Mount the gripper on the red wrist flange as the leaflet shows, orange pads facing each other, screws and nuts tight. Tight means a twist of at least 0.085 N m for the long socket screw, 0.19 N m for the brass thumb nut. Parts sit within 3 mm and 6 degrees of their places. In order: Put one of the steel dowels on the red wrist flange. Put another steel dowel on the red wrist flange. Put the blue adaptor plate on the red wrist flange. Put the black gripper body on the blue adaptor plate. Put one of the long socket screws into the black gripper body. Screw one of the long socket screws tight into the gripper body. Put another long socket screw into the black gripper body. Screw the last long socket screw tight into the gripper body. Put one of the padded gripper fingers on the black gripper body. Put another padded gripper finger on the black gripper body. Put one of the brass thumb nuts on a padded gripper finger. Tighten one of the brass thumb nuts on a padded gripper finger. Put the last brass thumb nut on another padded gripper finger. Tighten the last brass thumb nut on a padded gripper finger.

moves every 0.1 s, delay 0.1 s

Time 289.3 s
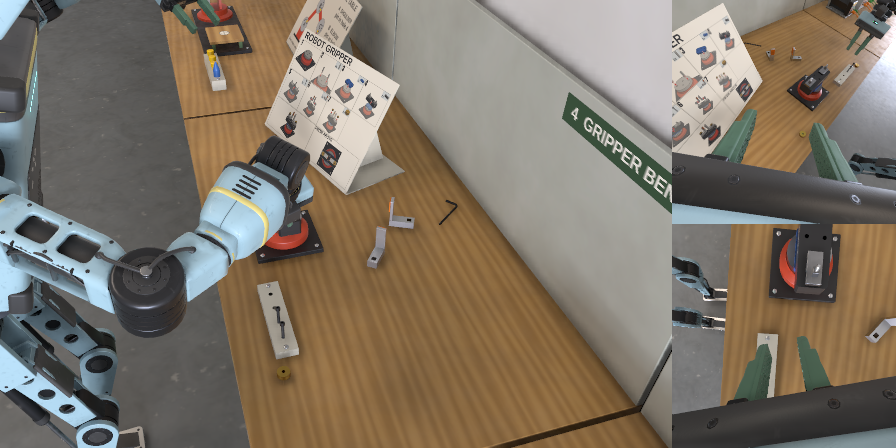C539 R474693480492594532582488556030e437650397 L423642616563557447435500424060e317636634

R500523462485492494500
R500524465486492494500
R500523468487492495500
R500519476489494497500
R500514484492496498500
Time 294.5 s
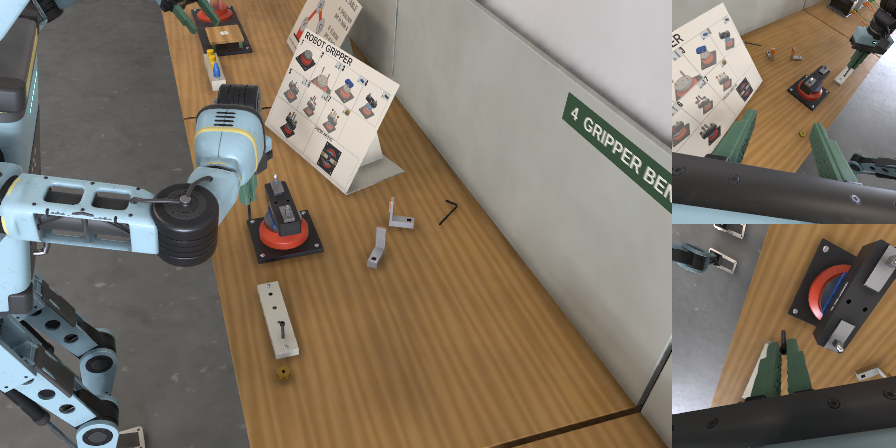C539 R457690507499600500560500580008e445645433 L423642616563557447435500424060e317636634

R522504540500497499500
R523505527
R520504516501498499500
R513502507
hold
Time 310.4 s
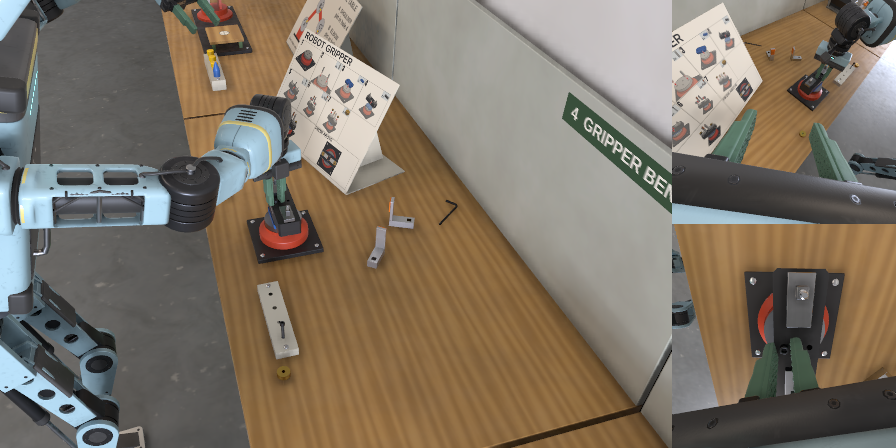C539 R469707526500600501575500566016e440649455 L423642616563557447435500424060e317636634

R501500500500445500500
R500500500500445500500
R500499500501446500500
R500500500500446500500
R500500500500446500500
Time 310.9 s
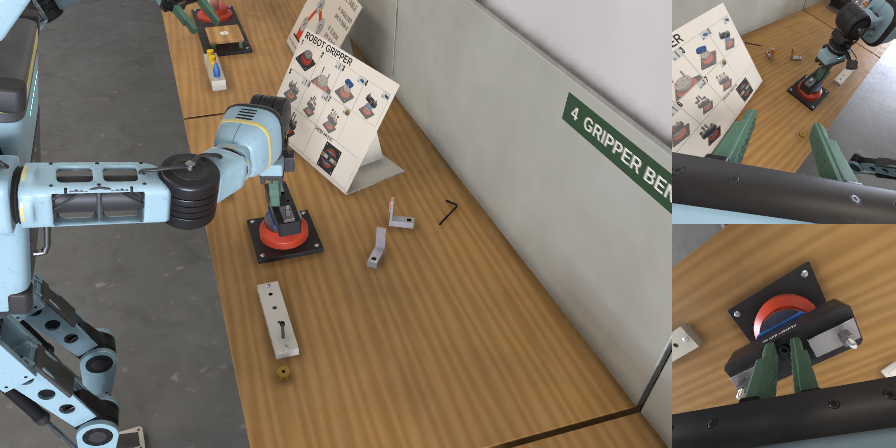C539 R469707526500600501481499598016e441647454 L423642616563557447435500424060e317636634

R500500501500446500500
R500500500500449500500
R500500500500468500500
hold
R500500500500499500500
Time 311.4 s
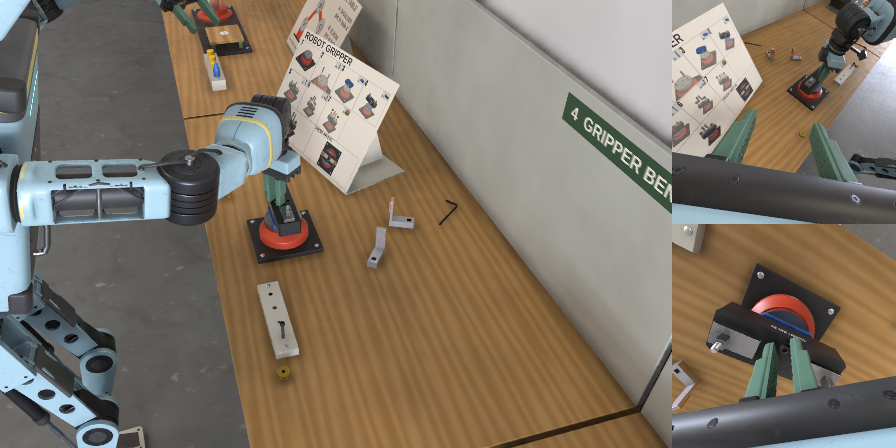C539 R469707526500600501416499555016e441646454 L423642616563557447435500424060e317636634

R500500500500500500484
hold
hold
hold
R500500499500504500500
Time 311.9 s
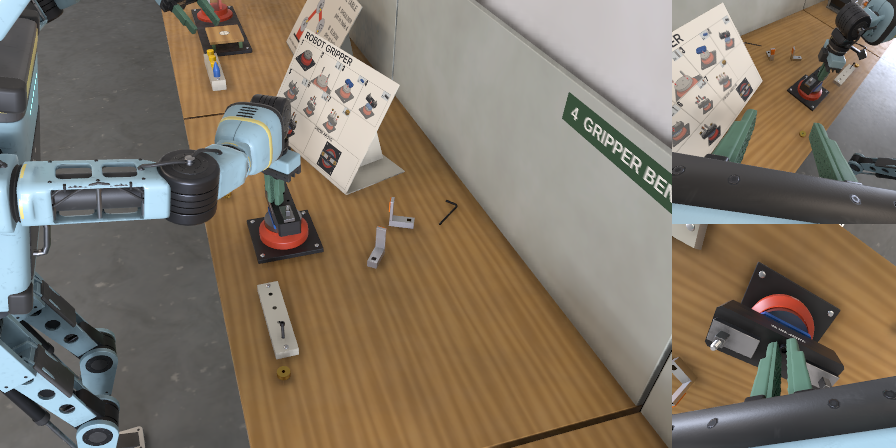C539 R469707526500600501416499554008e441646454 L423642616563557447435500424060e317636634

R500500499500523500500
R500500499499544500500
R500500499499553500500
R500500499500554500500
R500500499500554500500
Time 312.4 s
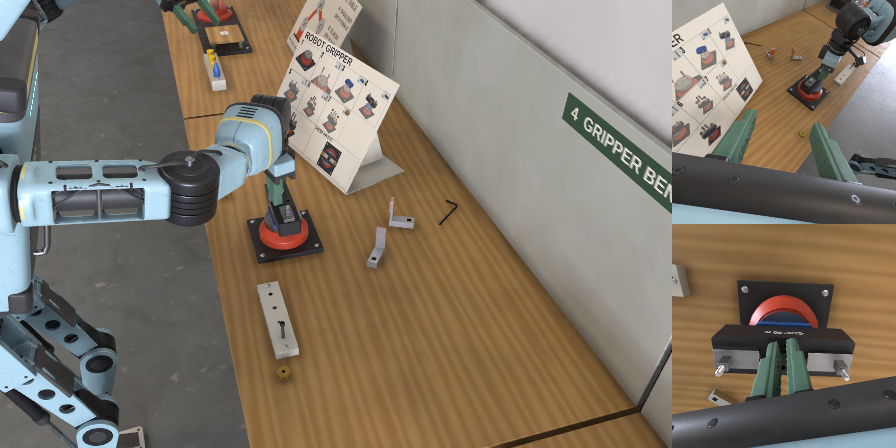C539 R469707526500600501467499594008e441647454 L423642616563557447435500424060e317636634

R500500499500555500500e498507501
R500500499500554500500
R500500499500555501500
R500500499500555501500
R500500499500554500500
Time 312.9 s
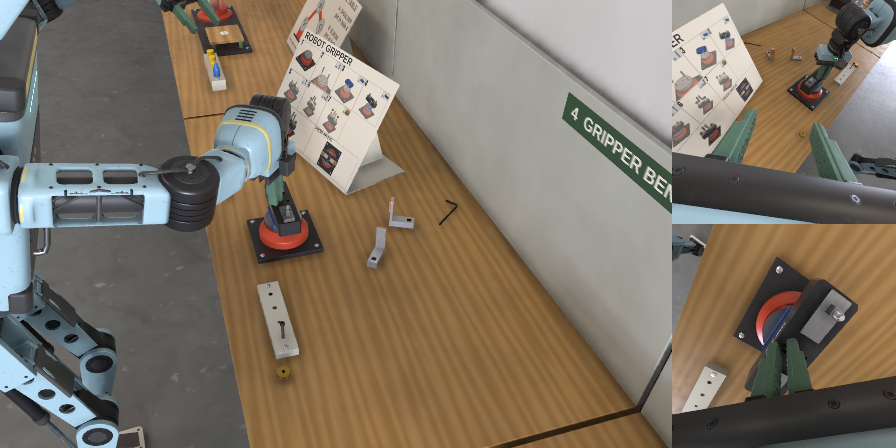C539 R469707526500600501556499583008e440649455 L423642616563557447435500424060e317636634

R500500499499555500500
R500500499499555500500
R500500499500555500500
R500500500500554500500
R500500500500554500500
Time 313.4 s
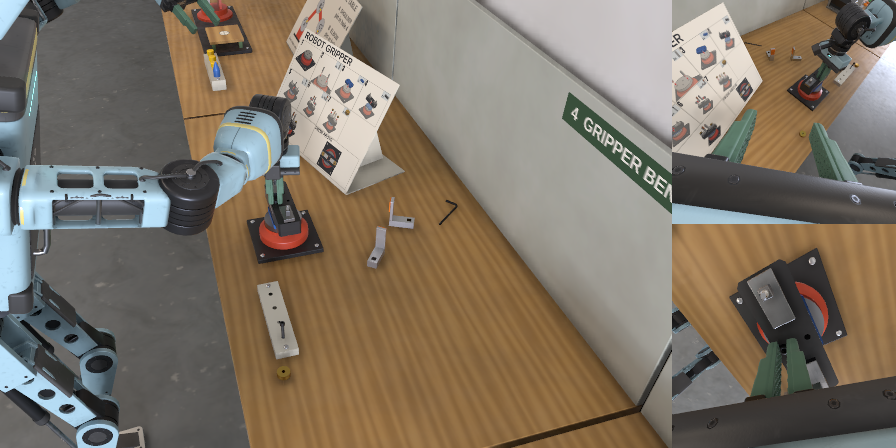C539 R469707526500600501600500493008e440652455 L423642616563557447435500424060e317636634

R500500500500554500500
R500500500500555501500
R500500500500555501500e497509502
R500500500500554500500
R500499500500555500500
